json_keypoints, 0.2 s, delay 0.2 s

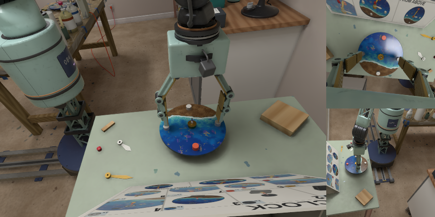R 686 -478 87, -3 -5 -100, -100 0 3, 142. Camera 630 -841 493, -5 71 -70, 99 -3 -11
{"arm": {"points": [689.9, -472.1, 206.5, 766.9, -478.1, 83.9, 604.5, -478.3, 89.6]}}

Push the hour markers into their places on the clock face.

{"arm": {"points": [683.5, -479.5, 202.5, 764.4, -480.0, 82.3, 601.9, -478.8, 82.7]}}
